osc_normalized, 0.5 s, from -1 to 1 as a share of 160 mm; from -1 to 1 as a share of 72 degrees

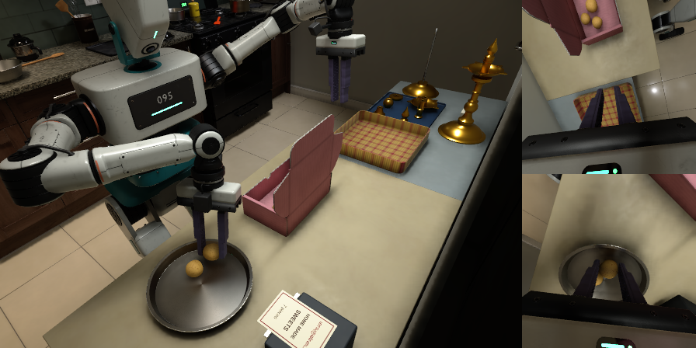R 493 -161 37, 13 -23 -97, 87 49 0, 40. L 480 364 217, 14 -6 -99, -98 10 -15, 23. Camera 923 -416 613, -56 56 -60, 73 68 -5

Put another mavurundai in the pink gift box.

[-0.094, 0.441, 0.333, 0.001, 0.000, 0.189, 0.41, 0.000, 0.000, 0.000, 0.000, 0.000, 0.000, 0.64]
